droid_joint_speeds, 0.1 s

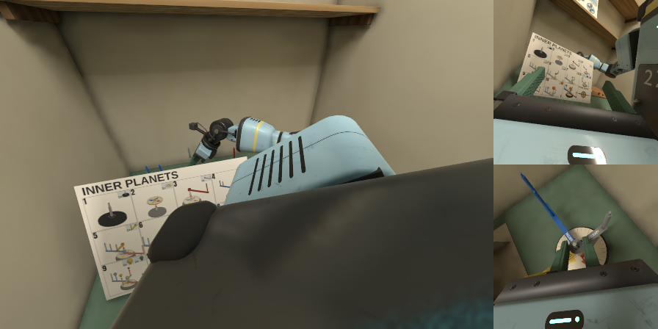R joints -13 68 42 95 -94 53 -20, 449 -631 121, 67 7 -74, 11 -99 1, 25. L joints 3 -2 -11 132 -85 69 -64, 290 -1 181, 15 -94 29, -98 -10 18, 110. Torso joints 427. Base. Head -80 37. Camera 119 -86 551, 14 -79 -59, -98 -18 0

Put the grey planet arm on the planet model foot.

[0.01, 0.00, -0.04, -0.01, 0.00, -0.03, -0.01, 1.00, 0.01, 0.00, 0.00, -0.01, 0.00, 0.00, 0.00, 0.00, 0.000, 0.000, 0.000, 0.00, 0.00, 0.00]
